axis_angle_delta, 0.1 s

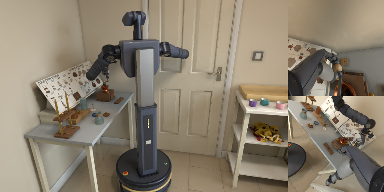R 360 -111 1047, 0 0 -100, 18 98 0, 96, tips 15 -12 123, 21 106 124, 4 106 125, -13 107 122, -28 104 102. L 611 197 963, -12 0 -99, -99 1 12, 24, tips 15 -25 124, 23 -64 125, 6 -64 126, -10 -43 56, -22 -42 51. Base. Camera -1470 412 1541, 89 -26 -36, -29 -96 -3

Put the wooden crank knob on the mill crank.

right position: 0.0 0.0 0.0; index: 0.0 0.0 0.0
left position: 0.0 0.0 0.0; gripper: 2.8; thumb: 0.0 0.2 0.0; index: -0.1 -0.2 0.0; middle: 0.0 -0.2 0.0; ring: 0.0 0.0 0.0; little: 0.0 0.0 0.0
base: 0.0 0.0 0.0
